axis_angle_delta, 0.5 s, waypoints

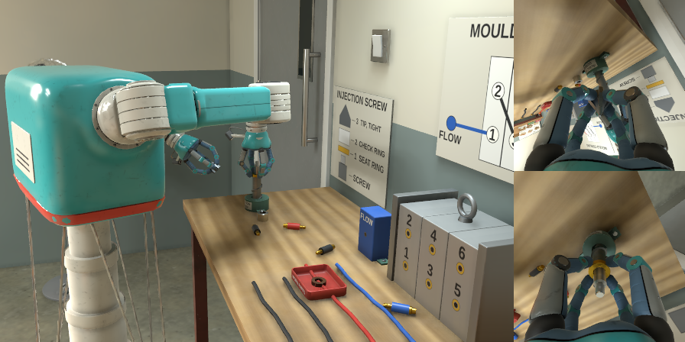R 499 6 110, 1 0 -100, 97 -23 1, 29, tips 0 -22 122, 22 0 122, 0 21 122, -21 0 122. L 416 117 118, 54 -62 -57, 60 76 -26, 15, tips 0 14 120, 14 0 120, 0 -15 121, -14 0 121. Base. Camera -332 -1177 520, 55 79 -27, 82 -57 0

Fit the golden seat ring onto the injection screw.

right position: 0.0 0.1 1.3; rotation: 0.22 -0.85 -0.47 0.9; gripper: 4.7; thumb: 0.0 -0.9 0.1; index: 0.9 0.0 0.1; middle: 0.0 0.9 0.1; ring: -0.9 0.0 0.1
left position: 0.0 0.0 0.0; rotation: 0.79 0.61 0.04 0.5; gripper: 0.0; thumb: 0.0 -1.5 -0.9; index: -1.9 0.7 -1.2; middle: 0.2 1.7 -0.9; ring: 1.9 0.7 -1.2
base: 0.0 0.0 0.0
